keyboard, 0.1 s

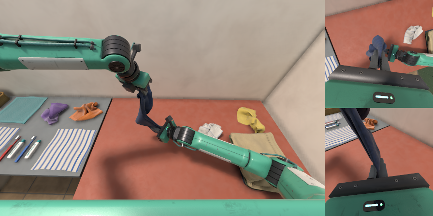R -49 619 404, -75 43 50, 51 -10 85, 4. L -78 353 405, 20 92 35, 89 -2 -46, 7. Base. Head 0 48. Camera 1570, 0 75 67, 100 0 0

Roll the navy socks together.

R> x4 L> a5 f5 s7 k1 q3 j1 x2
